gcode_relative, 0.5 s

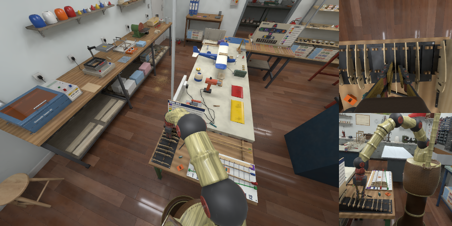R 453 533 77, 0 0 -100, 96 27 0, 17. Base. Camera 40 245 1039, 51 36 -78, 58 -82 0

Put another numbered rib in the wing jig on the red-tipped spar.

G91 G1 X0.2 Y-0.5 Z-3.1 A-0.1 B0.1 C0.0 S0.0
